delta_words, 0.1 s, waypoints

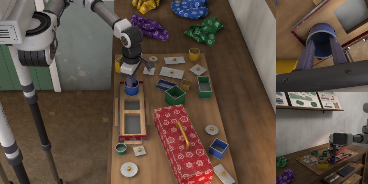R -22 964 1059, -1 100 0, -37 0 -93, 31. Base. Camera 1037, 0 69 72, 100 0 0

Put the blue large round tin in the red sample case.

R right 0 close 10
